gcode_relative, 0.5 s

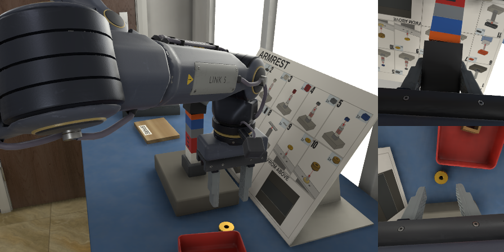R 595 -167 87, 0 0 -100, -100 0 0, 46. L 596 8 219, 81 -4 -59, -1 100 -8, 49. Base. Camera 368 -645 467, 27 87 -42, 95 -30 0

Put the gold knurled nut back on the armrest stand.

T2 G91 G1 X-0.5 Y-0.2 Z-6.2 A0.1 B-1.3 C0.0 S38.7
